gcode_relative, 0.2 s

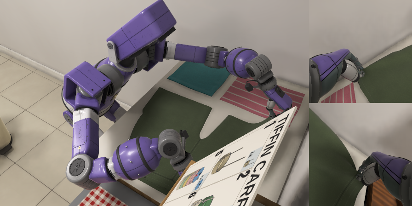R 613 -255 888, 3 0 -100, 100 -1 3, 0, tips 19 44 122, 21 61 126, 4 59 126, -13 52 122. L 715 143 937, 3 0 -100, -100 1 -3, 0, tips 18 -46 121, 21 -60 125, 4 -57 124, -12 -53 122. Base. Camera 782 -732 1744, -42 60 -68, 83 56 -3

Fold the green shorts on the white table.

T1 G91 G1 X-0.8 Y-0.2 Z0.9 A0.0 B0.0 C0.0 S0.0
T2 G91 G1 X-0.2 Y0.1 Z1.3
